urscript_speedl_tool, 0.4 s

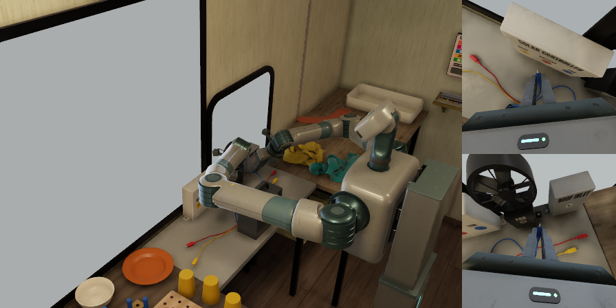R 141 1240 1851, -42 84 36, 81 16 57, 13. L -17 1236 1649, -31 95 8, 3 -7 100, 13. Base. Camera 1336, 1 53 85, 100 -3 0

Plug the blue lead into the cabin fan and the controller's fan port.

speedl(in_tool([-0.035, -0.053, 0.022, 0.30, -0.05, -0.36]), a=5) # right
rq_move(255) # right
speedl(in_tool([-0.060, 0.092, 0.014, -0.22, -0.08, 0.69]), a=5) # left
rq_move(255) # left
set_base([0.000, 0.000, 0.000])
